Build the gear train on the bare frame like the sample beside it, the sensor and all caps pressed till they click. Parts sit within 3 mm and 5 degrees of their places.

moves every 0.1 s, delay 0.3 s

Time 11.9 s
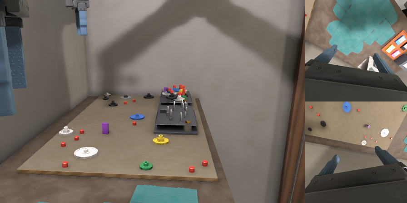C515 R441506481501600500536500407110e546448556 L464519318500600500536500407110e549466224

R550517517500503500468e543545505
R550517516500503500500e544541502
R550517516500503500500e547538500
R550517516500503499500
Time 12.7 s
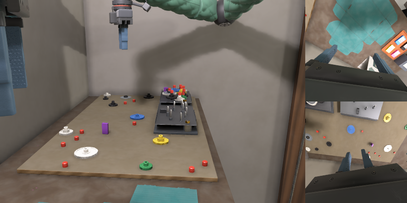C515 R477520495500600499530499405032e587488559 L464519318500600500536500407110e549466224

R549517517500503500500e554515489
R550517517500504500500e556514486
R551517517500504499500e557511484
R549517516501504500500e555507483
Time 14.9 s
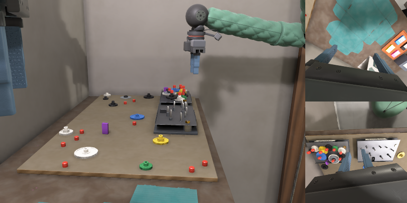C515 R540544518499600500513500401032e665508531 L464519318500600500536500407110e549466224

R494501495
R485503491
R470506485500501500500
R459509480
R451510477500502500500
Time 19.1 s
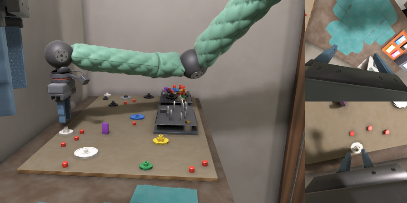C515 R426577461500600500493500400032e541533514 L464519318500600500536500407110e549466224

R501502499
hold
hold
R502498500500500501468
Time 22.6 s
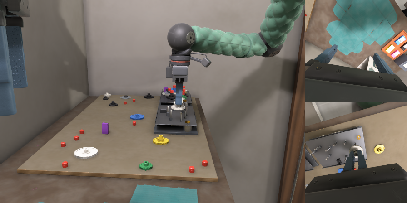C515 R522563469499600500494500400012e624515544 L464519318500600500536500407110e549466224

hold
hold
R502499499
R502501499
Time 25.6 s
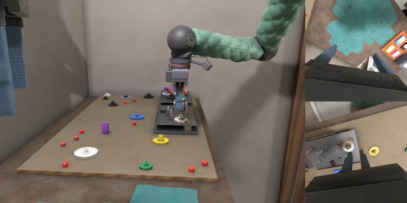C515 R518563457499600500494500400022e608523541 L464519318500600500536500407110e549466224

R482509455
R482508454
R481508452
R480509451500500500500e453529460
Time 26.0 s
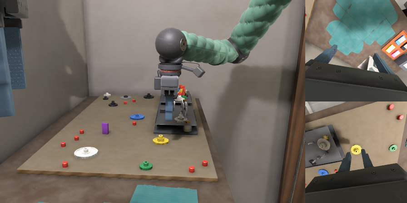C515 R510567438499600500493500400032e581526538 L464519318500600500536499407110e549466224

R480509452e451520464
R482507460e455509473
R486506466e462506477
R491504477e475505482
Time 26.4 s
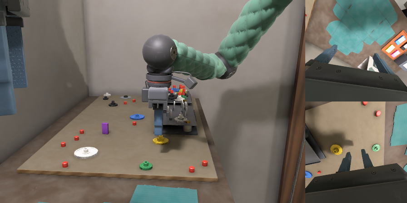C515 R502571418500600501493501400032e564538522 L464519318500600500536500407110e549466224

R495502485
R498500492
R500499497
hold
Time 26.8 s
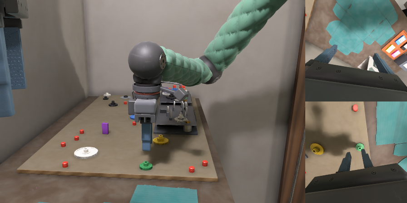C515 R496574405500600501493501400032e554540515 L464519318500600500536499407110e549466224

hold
hold
R502506499
R502514498
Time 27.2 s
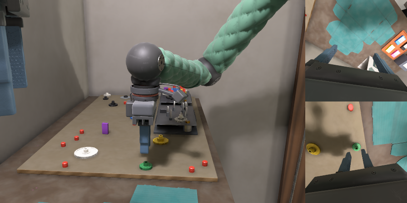C515 R495574404500600500493500400032e554541514 L464519318500600500536500407110e549466224

R503520498
R502519499
R501514499
R501509499
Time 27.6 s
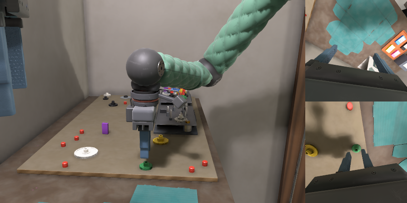C515 R496579404500600500493500400032e555542514 L464519318500600500536500407110e549466224

hold
hold
R501498500
R501499500500500500468
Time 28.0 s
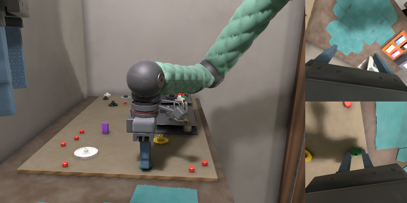C515 R496584404500600500493500400032e557542513 L464519318500600500536500407110e549466224

hold
hold
hold
hold
hold
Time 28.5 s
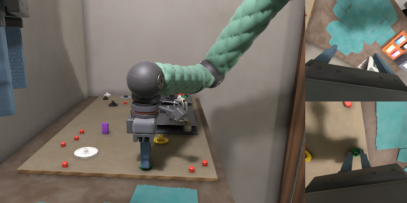C515 R496584404500600500493500400011e557542513 L464519318500600500536500407110e549466224

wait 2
R502491501
R504483505
R509475518
R515472531
R520473541
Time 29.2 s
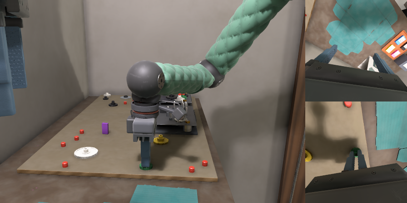C515 R496582404500600500493500400011e556541515 L464519318500600500536500407110e549466224

R522478545
R522483546
R522486545
R520489541
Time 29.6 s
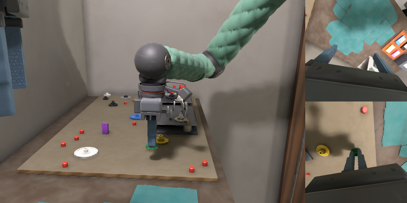C515 R502572418500600500493500400011e562528531 L464519318500600500536500407110e549466224

R518491537
R516492533e508447531
R515492530e505448526
R514492528e518468518
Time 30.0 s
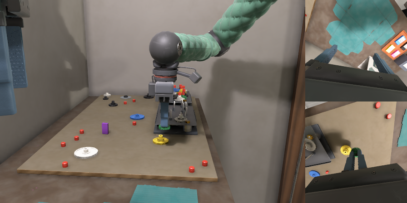C515 R510567436500600500493500400011e571506548 L464519318500600500536500407110e549466224

R513494526e537497508
R514494528e552514502
R517494533e565521497
R520494539e568512497
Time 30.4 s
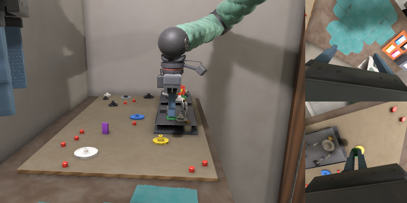C515 R515565448500600500493500400011e581492557 L464519318500600500536500407110e549466224

R520496542
R520500543
R516506535e546499495
R513510527e541514487
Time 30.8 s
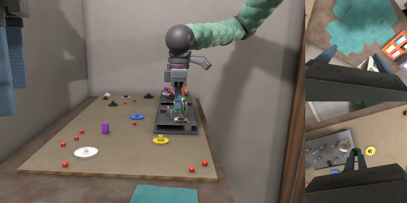C515 R521562463500600499493499400011e609495556 L464519318500600500536500407110e549466224

R508511516e528522485
R504510507e514521487
R501506501e502514493
R501502499
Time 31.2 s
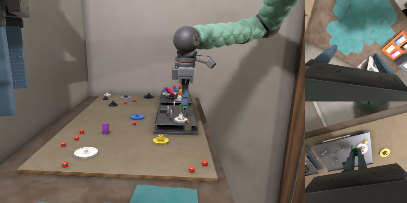C515 R527565477500600500493500400011e629498552 L464519318500600500536500407110e549466224

hold
hold
R502499499e499507497
R502501499e502514492
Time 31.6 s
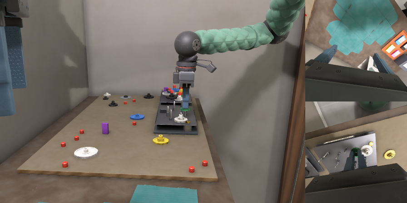C515 R528568477500600500493500400011e631502550 L464519318500600500536500407110e549466224

R502504499e504518490
R501506499e503518490
R501507500e500513493
R501509499e497508497
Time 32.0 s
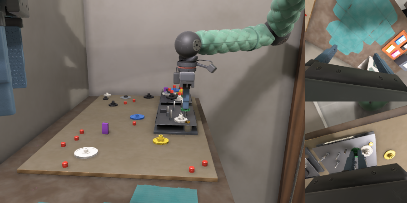C515 R528569477500600500493500400011e633506547 L464519318500600500536500407110e549466224

R501511499e496505499
R502509499
R502506499
R501503499
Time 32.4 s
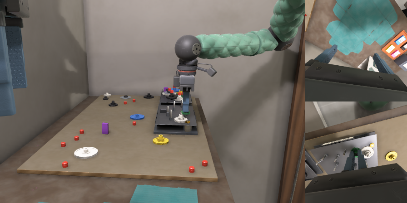C515 R528573477500600500493500400011e634509545 L464519318500600500536500407110e549466224

hold
hold
hold
R502499499500500500510
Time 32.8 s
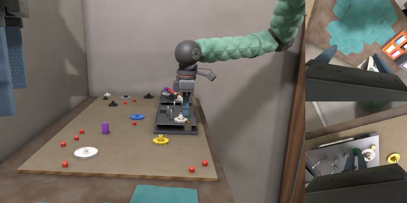C515 R528575477500600500493500400011e634509545 L464519318500600500536500407110e549466224

hold
hold
hold
R501494500
R500486501
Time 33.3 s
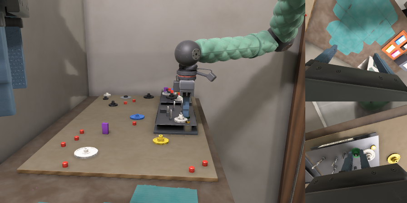C515 R528575477500600500493500400021e634509545 L464519318500600500536500407110e549466224

R494476507
R483469516
R472473526
R463485534
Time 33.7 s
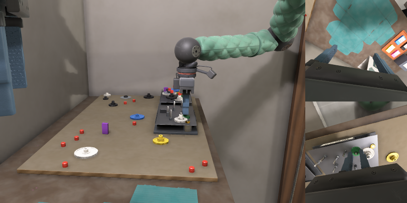C515 R527570478500600500493500400021e634508546 L464519318500600500536500407110e549466224

R460497539
R459502540
R459504539500500501511e468496509
R459503538
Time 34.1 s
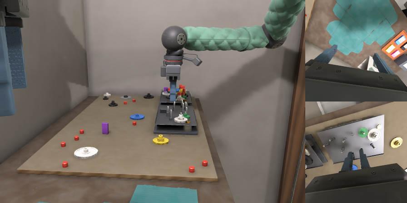C515 R512564491500600500493500400021e625506549 L464519318500600500536500407110e549466224

R459504539
R459504539
R459504539
R459504539
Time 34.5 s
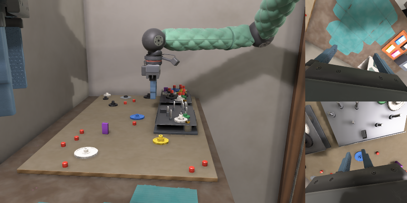C515 R495566508500600499493499400032e614505552 L464519318500600500536500407110e549466224

R459504540e459490506
R460504539
R459503539
R459503538
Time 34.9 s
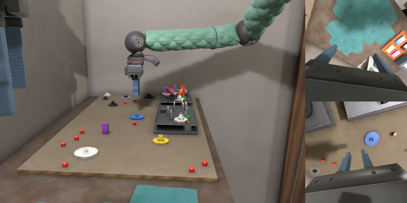C515 R477569524500600499493499400032e600502554 L464519318500600500536499407110e549466224

R463502536
R469502530
R478501522
R486499513
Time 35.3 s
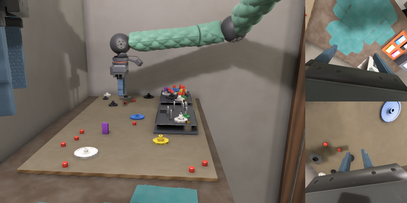C515 R460571540500600499493499400032e585499555 L464519318500600500536499407110e549466224

R494499507
hold
hold
hold
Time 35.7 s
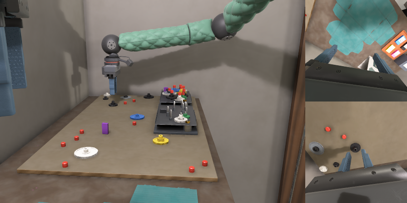C515 R452572546499600500493500400032e578497554 L464519318500600500536500407110e549466224

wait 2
R501498499
hold
R501498499
hold
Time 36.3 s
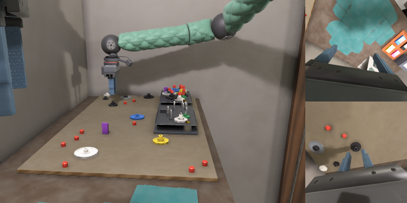C515 R452572546499600500493500400032e578497554 L464519318500600500536500407110e549466224

hold
R502506499
R501514500e489500498
R501519500e488502497
R500518500e488505496
R502514499e491507495
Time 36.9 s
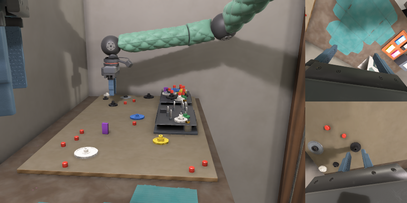C515 R452575546500600500493500400032e577497554 L464519318500600500536500407110e549466224

R502508499e492505496
R502502499e492503497
hold
hold
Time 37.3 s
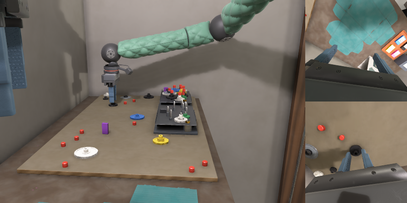C515 R452582547499600500493500400032e576499553 L464519318500600500536500407110e549466224

R501498499500500500468
hold
hold
hold
hold
